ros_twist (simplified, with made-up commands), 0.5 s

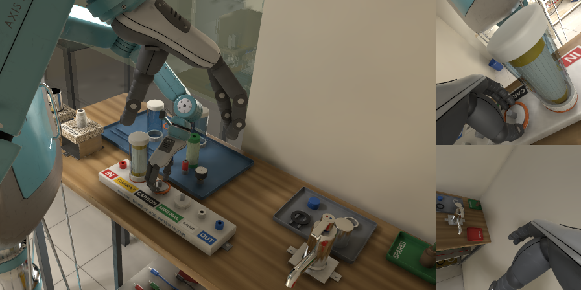R 418 -302 544, 0 0 -100, 100 -1 0, 96, tips 15 -12 123, 21 106 124, 4 106 125. L 363 201 59, 0 0 -100, 50 87 0, 37, tips 15 -22 124, 24 -73 125, 6 -74 125. Base. Camera 425 -706 771, 8 84 -53, 99 -3 10

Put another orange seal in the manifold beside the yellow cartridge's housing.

right_twist: {linear: {x: 0.000, y: 0.000, z: 0.000}, angular: {x: 0.00, y: 0.00, z: 0.00}}
right_gripper: {position: 0.096}
right_thumb: {thumb_x: 0.000, thumb_y: 0.000, thumb_z: 0.000}
right_index: {index_x: 0.000, index_y: 0.000, index_z: 0.000}
right_middle: {middle_x: 0.000, middle_y: 0.000, middle_z: 0.000}
left_twist: {linear: {x: -0.001, y: 0.000, z: -0.036}, angular: {x: 0.00, y: 0.00, z: 0.00}}
left_gripper: {position: 0.045}
left_thumb: {thumb_x: 0.001, thumb_y: 0.002, thumb_z: 0.001}
left_index: {index_x: 0.000, index_y: -0.003, index_z: 0.001}
left_middle: {middle_x: 0.000, middle_y: 0.000, middle_z: 0.000}
cmd_vel: {linear: {x: 0.000, y: 0.000}, angular: {z: 0.000}}
